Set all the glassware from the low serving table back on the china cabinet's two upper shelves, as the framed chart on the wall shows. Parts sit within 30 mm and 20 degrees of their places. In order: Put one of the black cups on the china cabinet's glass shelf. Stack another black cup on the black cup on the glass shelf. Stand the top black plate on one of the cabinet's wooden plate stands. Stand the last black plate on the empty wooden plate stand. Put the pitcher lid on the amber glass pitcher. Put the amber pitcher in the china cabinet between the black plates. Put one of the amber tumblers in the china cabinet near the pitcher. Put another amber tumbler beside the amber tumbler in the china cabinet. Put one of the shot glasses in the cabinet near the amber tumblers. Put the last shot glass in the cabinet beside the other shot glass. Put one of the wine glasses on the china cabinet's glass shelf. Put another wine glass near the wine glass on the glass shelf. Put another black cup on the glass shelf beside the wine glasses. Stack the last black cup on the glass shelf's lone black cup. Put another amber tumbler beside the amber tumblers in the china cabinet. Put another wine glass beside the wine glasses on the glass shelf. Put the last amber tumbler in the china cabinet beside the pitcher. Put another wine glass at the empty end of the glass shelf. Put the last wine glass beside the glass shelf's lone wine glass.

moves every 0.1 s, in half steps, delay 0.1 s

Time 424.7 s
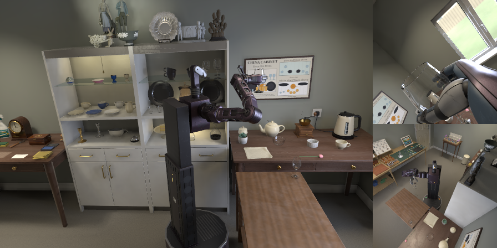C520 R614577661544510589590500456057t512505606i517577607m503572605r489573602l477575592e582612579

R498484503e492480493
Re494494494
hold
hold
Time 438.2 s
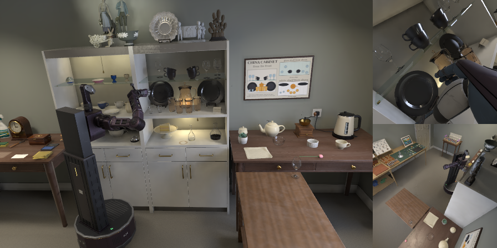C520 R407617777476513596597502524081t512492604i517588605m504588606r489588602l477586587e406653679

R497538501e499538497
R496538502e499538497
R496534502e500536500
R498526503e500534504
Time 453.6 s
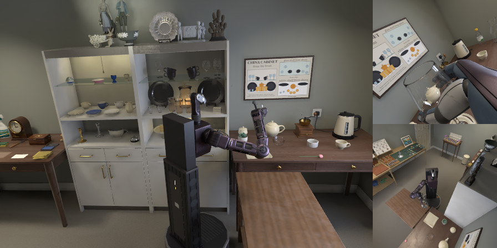C520 R629650717484526595599500517053t512507605i517574605m503572605r489565602l477568592e612695628

R395402540500484500500e518376517
R398410535500484500500
R404420529500484500500e498392515
R426440524500488500500e493406500
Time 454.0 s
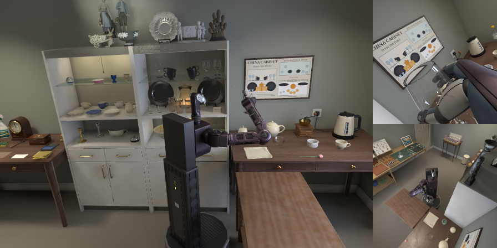C520 R609632724474526593596500527053t512507605i517574605m503572605r489565602l477568592e616672633

R448456513503492499500t501533493r501498500e491430492
R471476506502494501500
hold
hold
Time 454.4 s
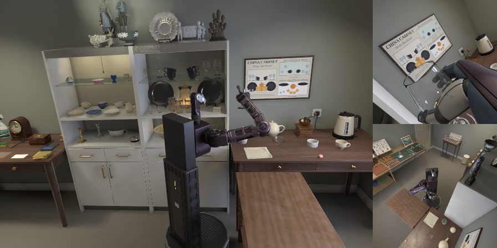C520 R600625727469525592595500532053t512507605i517574605m503572605r490566602l477568592e615658633

hold
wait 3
R496500502
hold
Rt503534493r500496500
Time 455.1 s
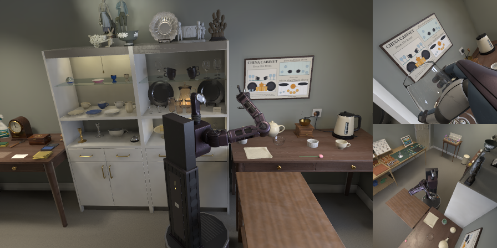C520 R600625727469525592595500532053t511507605i517574605m503572605r490566602l477568592e615658633

hold
hold
R497496501r500499500
R497488501e501490498
R497476501e499478497
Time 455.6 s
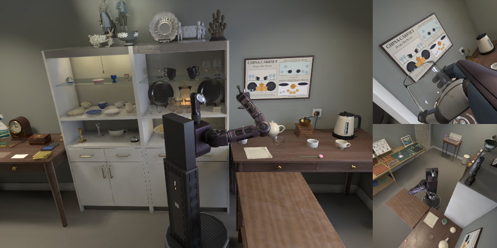C520 R600625727469525592595500532053t512507605i517574605m503572605r489565603l477568592e615658634

R496466500e499466497
R496456500e500458500
R496444500e499448502
R496444502e499448502
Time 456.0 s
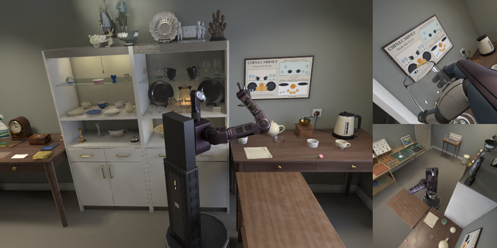C520 R600618727469525592595500532053t512507605i517574605m503572605r489566603l477568592e615652634

R497446501e499450502
R497450501e500452500
R497452501e501454498
R497450501e500450500
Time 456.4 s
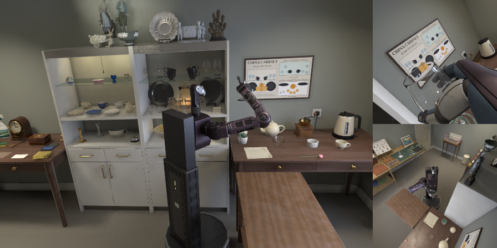C520 R600608727469525592595500532053t512507605i517574605m503572605r489566603l477568592e615642634

R496448500e500450500
R496450500t504534493r500498499e499450497
R495452501e499452497
R497456501e501456498
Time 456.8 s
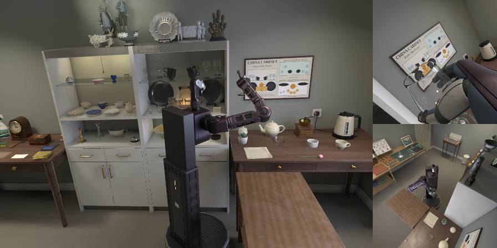C520 R600598727469525592595500532053t512507605i517574605m503572605r489566602l477568592e615632634

R497452501e500454500
R497452501e500454500
R496452500e500452500
R495452501e500452500
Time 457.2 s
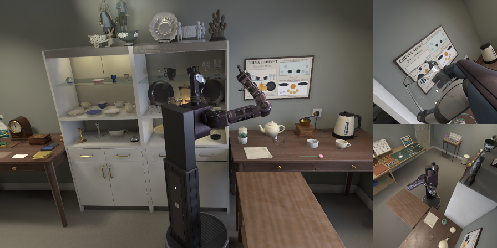C520 R600589727469525592595500532053t513507605i517574605m503572605r489565602l477568592e615622634

R497450501e499450497
R497452501e499452497
R497456501e499456497
R496464500e501462498
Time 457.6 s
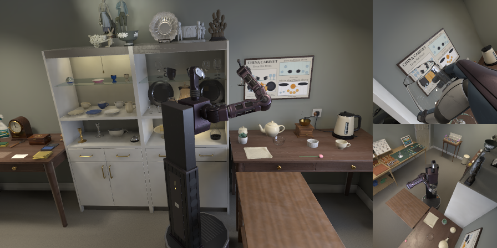C520 R600579727469525592595500532053t513507605i517574605m503572605r489565602l477568592e615613634

R496474500e501472498
R497486501e500482496
R496494502t502534493r501498500e500494496
Re500498500
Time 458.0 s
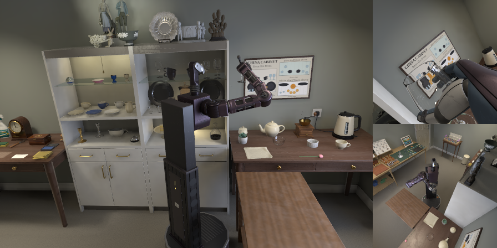C520 R600574727469525592595500532053t513507605i517574605m503572605r489565602l477568592e615607633

hold
hold
hold
B499501501
B496505507
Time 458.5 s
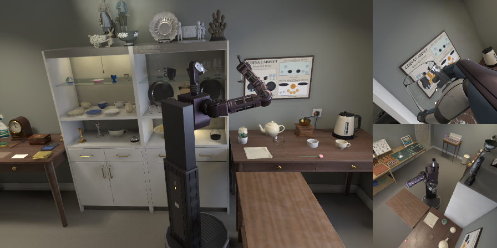C520 R600574727469525592595500532053t513507605i517574605m503572605r490566602l477568592e615607634

B492513518
B486522530
B480530541
B474537552
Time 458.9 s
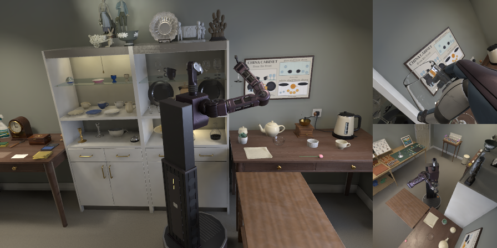C520 R593574733464525590593501537053t513507605i517574605m503572605r490566602l477568592e610607641

B470542560
B465547568
B462551573
Rt501534493r500498500 B460554577
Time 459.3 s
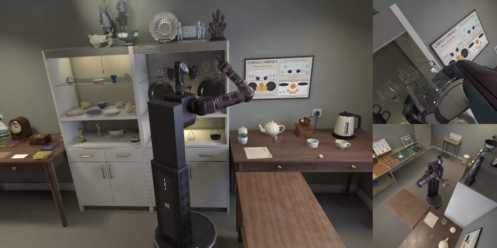C520 R556574754449525583585500552053t513507605i517574605m503572605r490566602l477568592e591607666

B460555579
B459555580
B459554578
B461552575
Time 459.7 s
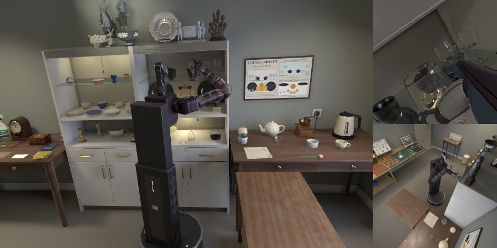C520 R504574771432525569571500570053t511507605i517574605m503572605r489566602l477568592e559607693

B464549571
B468545564
B472540556
B477533547
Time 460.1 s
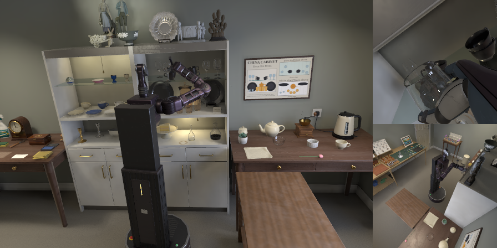C520 R454574775419525553555500584053t511507605i517574605m503572605r489566602l477568592e525607711

B482525536
B488518525
B493510514
R504500500t503533493
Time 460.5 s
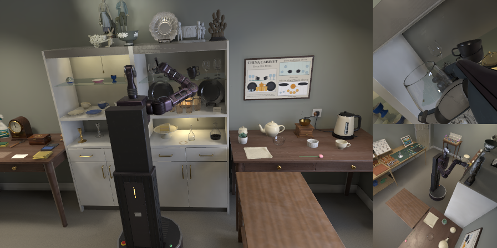C520 R428574773413525543545500589053t511507605i517574605m503572605r489566602l477568592e505607717

hold
hold
hold
hold
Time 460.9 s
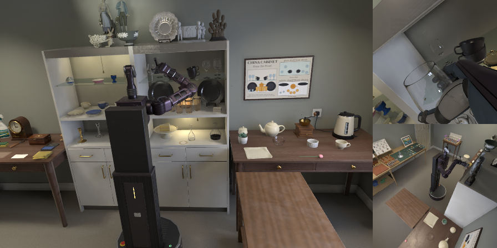C520 R428574773413525543544500590053t511507605i517574605m503572605r489566602l477568592e504607717

hold
hold
hold
R490500524
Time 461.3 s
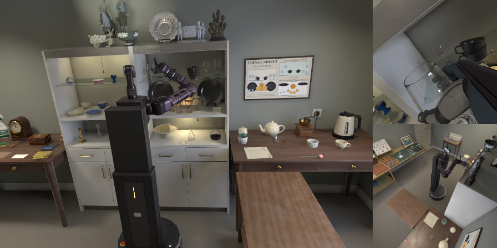C520 R427574773413525543544500590053t511507605i517574605m503572605r489566602l477568592e503607717

R482500554
R470502591501500498500t504534493
R465504614
R462504628502500497500
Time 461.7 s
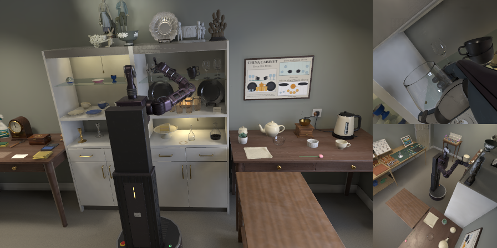C520 R424574783413525542544500590053t512507605i517574605m503572605r489566602l477568592e499607722

R462504631e423490552
R463502634e412484550
R462502631501502498500e405480544
R463504622
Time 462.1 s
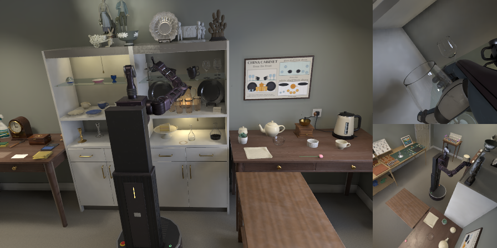C520 R417575809413527542543499590053t513507605i517574605m503572605r489565602l477568592e483606733

R467506604501502498500
R479518567
R490524529503502499500
R499520506
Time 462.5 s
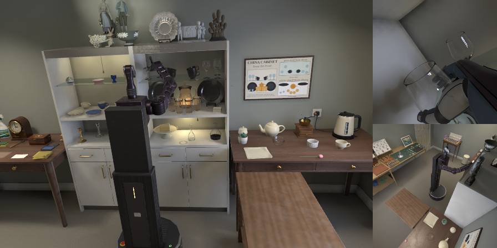C520 R411578830413528541543499590053t513507605i517574605m503572605r489565602l477568592e465603739

hold
Rt501534492r500499500
hold
hold
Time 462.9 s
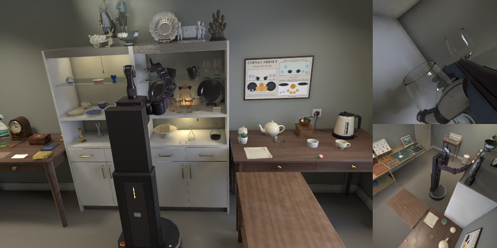C520 R411580831414527542543498590053t513507605i518574605m503572605r489565602l477568592e465605740

R498500499t500518498i500488500m500494499r500500499
Rt500500501i500499500m500499500r501500500
Rt500498500i500502500m500502500r500502500l500502500
Rt500497500i500504500m500504500r500505500
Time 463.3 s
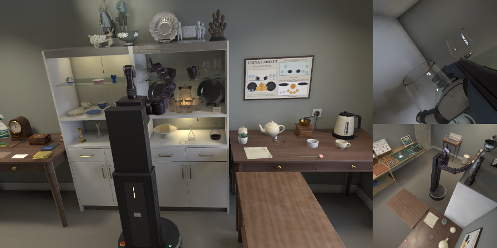C520 R411580831414528542544498590057t514504605i518574605m503572605r490566602l477568592e464605740

Rt500491500i499510500m500511500r500516500l500514497
R502496497t499486499i499512500m500515500r500518500l500517495
R520490486t499485497i499506500m500512500r500515500
R541484471t499494499i500503500r500508499
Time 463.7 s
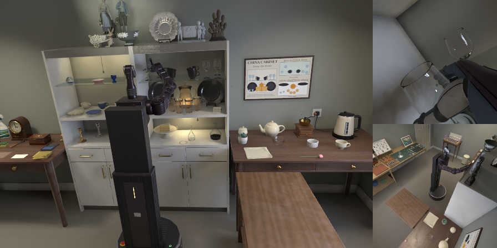C520 R412580831414528542544498590079t513493604i517586605m503585606r489582603l477583589e464605740

R560482445t500499500m500501500r500504500l500502499
R567482421t500503501
R557488392t500502501e606514454
R539494367e609514441
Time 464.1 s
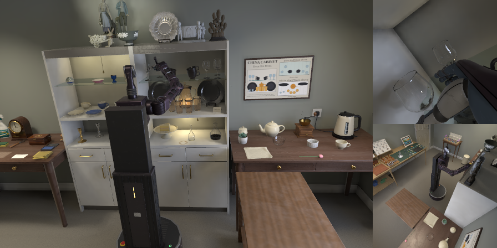C520 R424577820414527543544498590081t513490604i518587605m503588606r489588602l477586587e478607736

R528498354
R524498354
R523500363
R519500377
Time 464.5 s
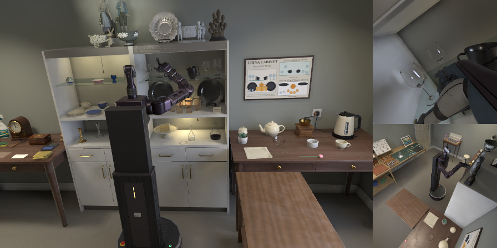C520 R431576792414527543545498590081t513491604i518587605m503588606r489588602l477586587e497610724

R514500406
R509500433e532496461
R502500464
hold
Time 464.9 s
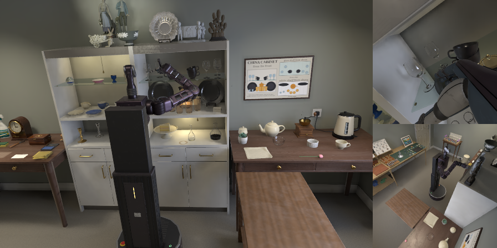C520 R434576775414527543544498590081t513491604i518587605m503588606r489588602l477586587e507610714

hold
hold
hold
hold
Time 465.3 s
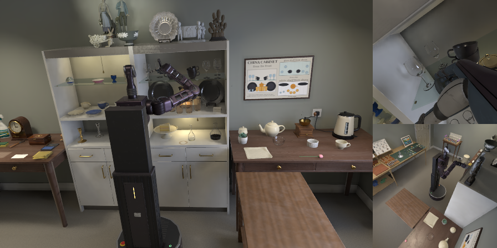C520 R434577775414528542544498590081t513491604i518587605m503588606r489588602l477586587e508610713

hold
hold
hold
hold
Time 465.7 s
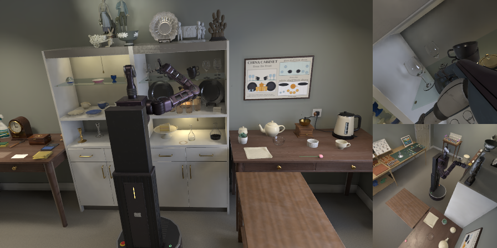C520 R434576774414528542544498590081t513491604i518587605m503588606r489588602l477586587e508610713

hold
hold
hold
hold
